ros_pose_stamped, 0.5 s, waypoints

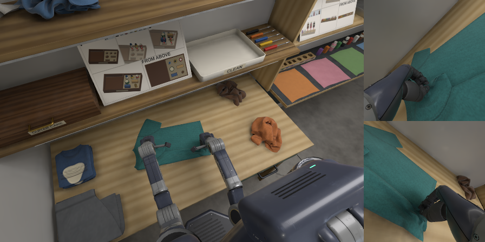R 512 -127 26, 0 0 -100, 98 -21 0, 0, tips 14 42 124, 22 50 126, 4 51 125, -13 46 122, -28 49 110. L 621 147 31, 0 0 -100, -98 20 0, 0, tips 18 -46 122, 22 -59 127, 5 -51 124, -12 -49 122, -27 -50 109. Base. Camera 98 188 1063, 50 -22 -84, -42 -91 -1
right_pose: {position: {x: 0.5116, y: -0.1265, z: 0.0257}, orientation: {x: -0.778, y: -0.628, z: 0.000, w: 0.001}}
right_gripper: {position: 0.0000}
right_thumb: {thumb_x: 0.0140, thumb_y: 0.0416, thumb_z: 0.1243}
right_index: {index_x: 0.0216, index_y: 0.0504, index_z: 0.1257}
right_middle: {middle_x: 0.0045, middle_y: 0.0507, middle_z: 0.1248}
right_ring: {ring_x: -0.0125, ring_y: 0.0465, ring_z: 0.1221}
right_little: {little_x: -0.0280, little_y: 0.0491, little_z: 0.1095}
left_pose: {position: {x: 0.6212, y: 0.1466, z: 0.0307}, orientation: {x: 0.631, y: -0.776, z: 0.001, w: 0.000}}
left_gripper: {position: 0.0000}
left_thumb: {thumb_x: 0.0184, thumb_y: -0.0460, thumb_z: 0.1218}
left_index: {index_x: 0.0221, index_y: -0.0593, index_z: 0.1270}
left_middle: {middle_x: 0.0050, middle_y: -0.0514, middle_z: 0.1238}
left_ring: {ring_x: -0.0124, ring_y: -0.0488, ring_z: 0.1218}
left_little: {little_x: -0.0273, little_y: -0.0501, little_z: 0.1094}
base: {forward: 0.0000, left: 0.0000, turn_left: 0.000}

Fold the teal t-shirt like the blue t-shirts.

right_pose: {position: {x: 0.5148, y: -0.1274, z: 0.0257}, orientation: {x: -0.779, y: -0.627, z: -0.001, w: 0.000}}
right_thumb: {thumb_x: 0.0196, thumb_y: 0.0762, thumb_z: 0.1053}
right_index: {index_x: 0.0186, index_y: 0.0298, index_z: 0.1155}
right_middle: {middle_x: 0.0047, middle_y: 0.0422, middle_z: 0.1202}
right_ring: {ring_x: -0.0125, ring_y: 0.0479, ring_z: 0.1221}
right_little: {little_x: -0.0277, little_y: 0.0495, little_z: 0.1095}
left_pose: {position: {x: 0.6220, y: 0.1462, z: 0.0306}, orientation: {x: 0.631, y: -0.776, z: 0.000, w: 0.000}}
left_thumb: {thumb_x: 0.0199, thumb_y: -0.0720, thumb_z: 0.1066}
left_index: {index_x: 0.0197, index_y: -0.0349, index_z: 0.1163}
left_middle: {middle_x: 0.0049, middle_y: -0.0452, middle_z: 0.1204}
left_ring: {ring_x: -0.0125, ring_y: -0.0492, ring_z: 0.1218}
left_little: {little_x: -0.0278, little_y: -0.0510, little_z: 0.1094}
base: {forward: -0.0001, left: -0.0001, turn_left: 0.000}
